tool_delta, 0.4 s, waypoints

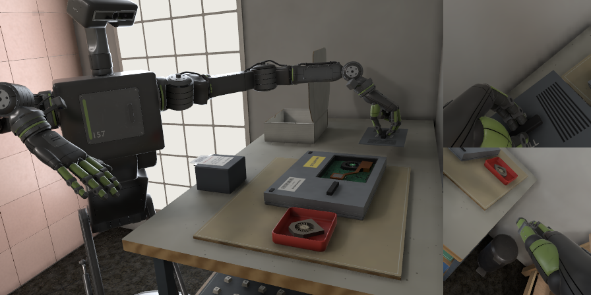R -322 286 706, -4 100 1, 94 4 -35, 29, tips 55 104 74, 27 143 97, 5 153 102, -17 145 98, -40 121 88. L 503 345 1189, 0 100 -1, -87 1 50, 8, tips 15 -37 123, 23 -60 125, 6 -60 125, -10 -41 57, -22 -41 51. Base. Camera 1290, -2 29 96, 100 8 0

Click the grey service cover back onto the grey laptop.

R500500500500500500500t501500500i500500500m500500500r500500500l500502498 L571515489499501500492t503476489i498513495m500513494r500498499l500500500 B500500500
